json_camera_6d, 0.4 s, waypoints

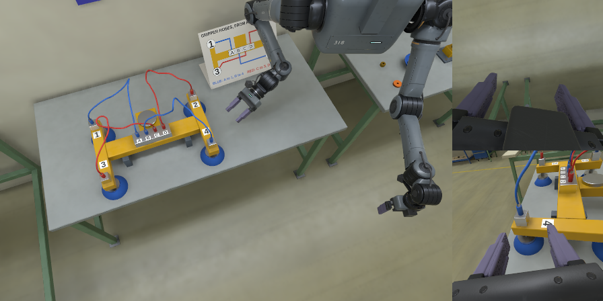R 34 -160 1323, -73 67 12, -61 -72 33, 60. L 659 235 1178, -1 43 90, -100 0 -1, 94. Base. Camera 1335, 1 -43 -90
{"right": {"position": [0.034, -0.160, 1.323], "rotation": [-0.307, -0.166, -0.937, -0.611, -0.721, 0.328], "gripper": 0.060}, "left": {"position": [0.659, 0.235, 1.178], "rotation": [0.006, 0.902, -0.432, -1.000, 0.000, -0.013], "gripper": 0.094}, "base": [0.000, 0.000, 0.000]}

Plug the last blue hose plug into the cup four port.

{"right": {"position": [0.054, -0.191, 1.335], "rotation": [-0.343, -0.113, -0.932, -0.651, -0.687, 0.323], "gripper": 0.060}, "left": {"position": [0.659, 0.235, 1.178], "rotation": [0.006, 0.902, -0.432, -1.000, 0.000, -0.013], "gripper": 0.094}, "base": [0.000, 0.000, 0.000]}
